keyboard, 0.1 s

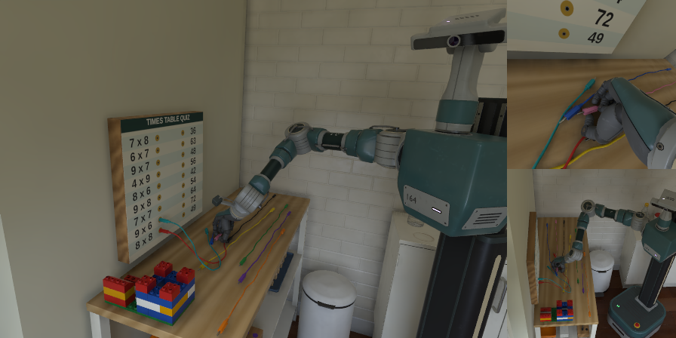R -99 516 938, -21 97 -12, -48 0 88, 13, tips 17 28 105, 18 67 107, 6 44 74, -10 40 66, -21 39 60. Base. Camera 511, 1 26 97, 100 -5 0

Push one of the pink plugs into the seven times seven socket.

> x2 thumb 0 3 0 index 0 -2 0
